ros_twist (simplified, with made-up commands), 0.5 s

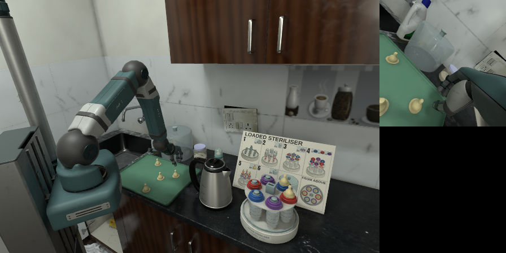R 463 358 106, 12 9 -99, 76 64 15, 21, tips 15 29 124, 23 65 125, 6 64 125. Base. Camera 164 -662 752, 33 86 -38, 92 -38 -7

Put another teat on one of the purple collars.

twist: {linear: {x: -0.023, y: 0.019, z: -0.055}, angular: {x: 0.01, y: 0.00, z: 0.05}}
gripper: {position: 0.021}
thumb: {thumb_x: 0.000, thumb_y: 0.000, thumb_z: 0.000}
index: {index_x: 0.000, index_y: 0.000, index_z: 0.000}
middle: {middle_x: 0.000, middle_y: 0.000, middle_z: 0.000}
cmd_vel: {linear: {x: 0.000, y: 0.000}, angular: {z: 0.000}}
